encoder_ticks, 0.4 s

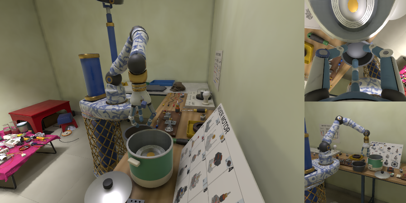R joints -12 39 -58 103 39 60 104, 453 -229 180, 1 1 -100, -97 -25 -1, 44, tips 0 -30 146, 26 15 146, -26 15 146. Torso joints 559. Base. Camera 787 -667 467, -50 80 -33, 85 52 -5
1916,2491,1389,3221,2488,2731,3233,44,0,-30,146,26,15,146,-26,15,146,559,0,0,2048

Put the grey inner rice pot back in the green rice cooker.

1915,2401,1491,3401,2431,2563,2858,44,0,-30,146,26,15,146,-25,15,147,559,0,0,2048
